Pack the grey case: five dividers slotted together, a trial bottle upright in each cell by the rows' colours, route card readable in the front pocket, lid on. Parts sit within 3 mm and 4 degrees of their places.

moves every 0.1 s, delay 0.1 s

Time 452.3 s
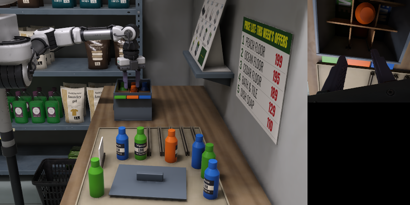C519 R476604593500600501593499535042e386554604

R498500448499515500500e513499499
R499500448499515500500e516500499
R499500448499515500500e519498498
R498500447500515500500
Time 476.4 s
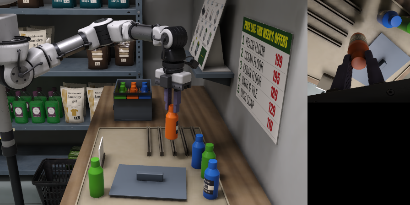C519 R514591502501600500573499432023e452539568

R485477541500495501500e472490524
R482488546500495501500e468496529
R482496549500495500500e466500530
R481499550500494500500e465502528
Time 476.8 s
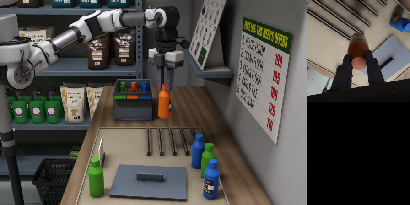C519 R508580519500600500578499437023e441534578

R481500550500494501500e465503525
R481500549500494501500e465503522
R482500550501494500500e464502520
R481500550501494500500e465504518
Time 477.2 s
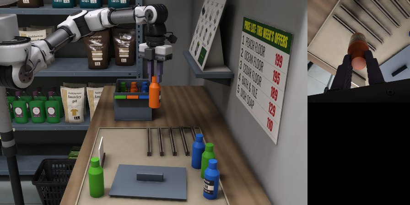C519 R500580540500600499583499444023e425536589

R481500550500495500500e465505516
R482501549500495500500e466506514
R482500550500494500500e468505511
R481500550500494501500e469504509
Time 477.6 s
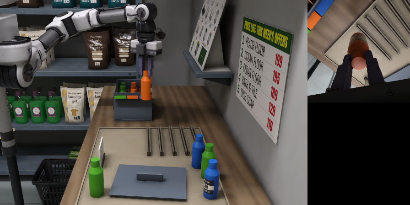C519 R491580562501600500587499451023e409538597

R481501550500494501500e469505508
R481501549501494500500e472504506
R482501547501494500500e473505505
R483501544500495500500e479504503
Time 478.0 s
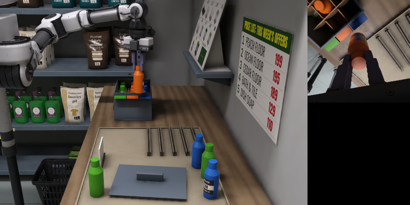C519 R483581584500600500592500460023e396540600

R487502533500496500500
R492503521
R497501510501499500500
R499500503
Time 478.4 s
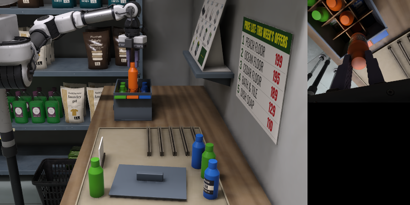C519 R477581599500600500594500465023e389542601

hold
hold
R500509499
R499520499499500500500
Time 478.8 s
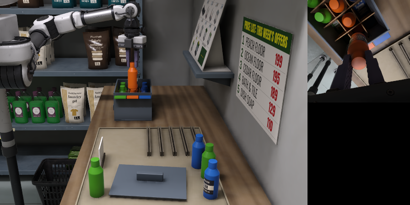C519 R477582600500600500594500466023e388542601

R499532500e496515504
R500539500e496517504
R500542499e497520504
R500543500e498520503
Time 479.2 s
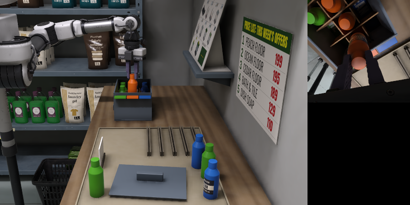C519 R476597599500600499594500466023e387548603

R500539500
R500532500
R500524500
R500517500
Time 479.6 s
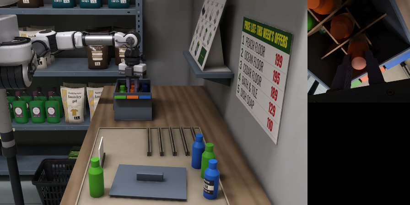C519 R477613599500600499594500466023e386557604

R499508500
hold
R500501500
hold
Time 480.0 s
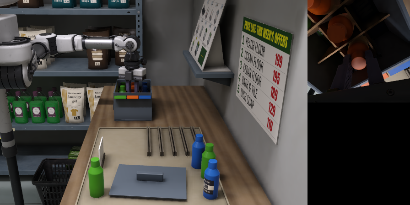C519 R476616599500600500594499465023e386559604

R500501500500500500511
hold
hold
hold
hold
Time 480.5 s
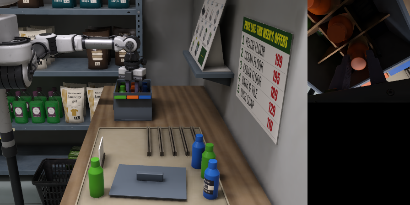C519 R476616599501600500594499465033e386559604

hold
R500498500
R500492500
R500485500
R501478498e501487499
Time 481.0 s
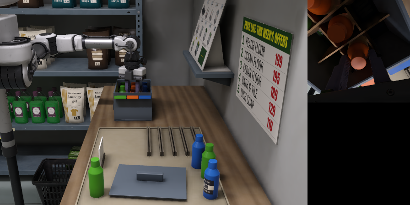C519 R476615599501600499594499465034e386559604

R503475495500500500508e506483498
R510479481500502500500
R518487467500504500500
R524494457500505500500
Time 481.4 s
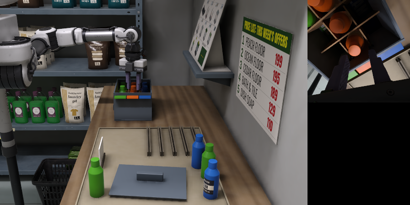C519 R478605596501600500594499465034e388553604

R526498454500505500500e535495495
R527500452500505500500e537494493
R527501451500505500500
R527501451500505500500
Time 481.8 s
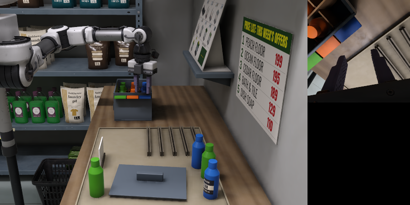C519 R490604576501600500591499458042e403551602

R527500452500505500500
R526500452499505500500e540498484
R526500452499505500500e540496481
R527500452500505500500e542497477
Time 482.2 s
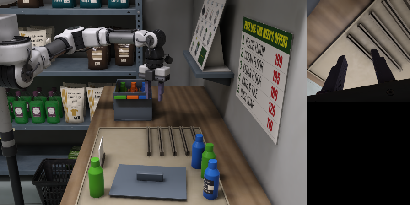C519 R501604555500600500587500451042e421551596

R527500451500506500500e539499476
R526500452500506499500e539500473
R526500452500505499500e538500470
R527500452500505500500e537500467
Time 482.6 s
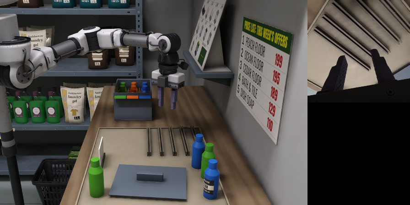C519 R513604534500600500583500443042e439550585

R527500452500505500500e536502464
R526501452500505499500e534502462
R526501452500505499500e531502460
R526501453500505499500e528501458
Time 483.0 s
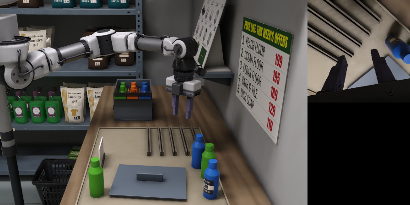C519 R525604513500600500578500438042e455551569

R524502457500505500500e524503459
R518502468500504500500e517503468
R511503479e510502479
R505502490500501499500
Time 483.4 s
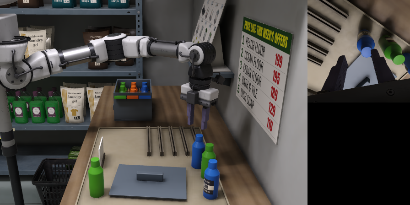C519 R535605495499600500573501432042e466552552

hold
hold
hold
hold
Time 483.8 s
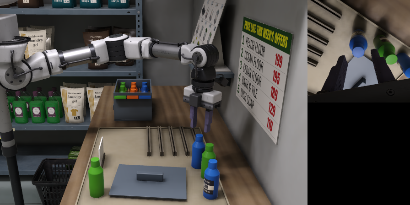C519 R536605492500600500573500432042e467552549

R500506500
R500512500
R500517501
R500519501
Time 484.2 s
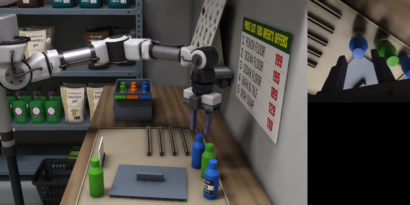C519 R536608492500600500573500432042e467553550

R500517500
R500512500
R500506500
hold
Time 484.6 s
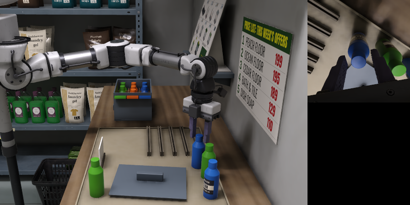C519 R536615492500600500573500432042e467557550

hold
R500500500500500500460
R500500500500500500460
R500500500500500500460
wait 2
R500500500500500500472
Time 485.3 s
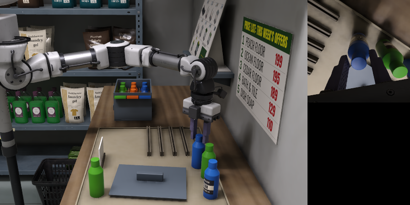C519 R536615492500600500573500432028e467557550

hold
hold
R500495500
R500488500e499492500
R500475500e499484498
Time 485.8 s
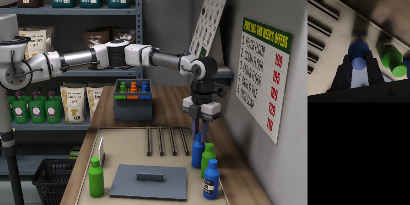C519 R536614492500600500573500432023e467557550

R500461500e498479497
R499451501e498478496
R499447502e497476495
R496451511500501500500e493476502
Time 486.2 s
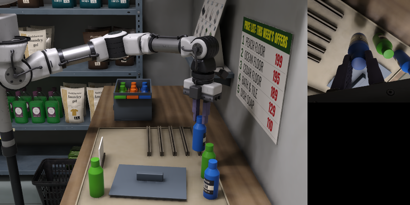C519 R536596493500600500573500431023e467549549

R491459524500502500500e487478515
R486471537500503500500
R483484545500504500500
R482494548500505501500
